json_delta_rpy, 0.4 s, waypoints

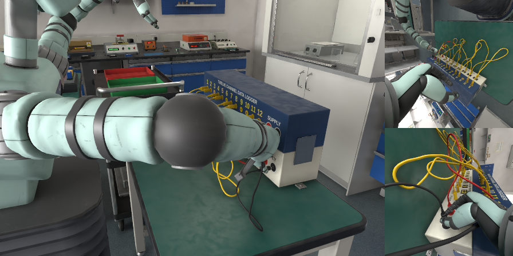R 622 -174 55, 58 2 -81, 4 100 5, 1, tips 13 30 104, 13 50 105, 6 37 53. L 463 350 404, 65 28 -71, 0 93 37, 9, tips 13 -24 104, 13 -55 105, 5 -37 62. Base. Camera 218 -733 458, 31 87 -39, 94 -34 -1

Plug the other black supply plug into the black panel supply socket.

{"right": {"position": {"x": 9.7, "y": -0.6, "z": -0.6}, "rotation": {"roll": 0.0, "pitch": 0.1, "yaw": 0.3}, "grip": 0.00, "thumb": {"thumb_x": 1.0, "thumb_y": 15.5, "thumb_z": -5.4}, "index": {"index_x": 3.1, "index_y": -16.5, "index_z": -6.5}, "middle": {"middle_x": -0.1, "middle_y": 0.0, "middle_z": 0.0}}, "left": {"position": {"x": 0.2, "y": -0.1, "z": 0.0}, "rotation": {"roll": -0.1, "pitch": 0.2, "yaw": 0.1}, "thumb": {"thumb_x": 0.0, "thumb_y": 0.6, "thumb_z": 0.2}, "index": {"index_x": 0.0, "index_y": 0.3, "index_z": -0.2}, "middle": {"middle_x": -0.1, "middle_y": -0.2, "middle_z": 0.1}}, "base": {"forward": 0.0, "left": 0.1, "turn_left": 0.0}}
